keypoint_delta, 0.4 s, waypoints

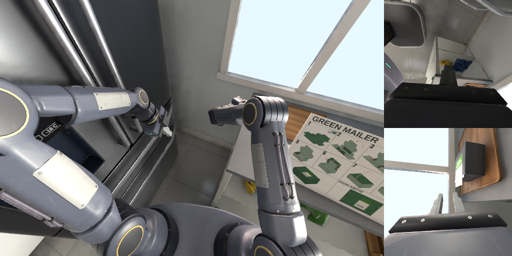R 306 567 598, 86 14 49, -3 97 -24, 25. L -99 531 386, 36 93 11, 14 -17 97, 0. Base. Head 8 52. Camera 705, 0 79 62, 100 0 0

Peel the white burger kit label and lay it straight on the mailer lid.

R508496506508467480510469500 L499500500501499504500501495 B500500500 E500500
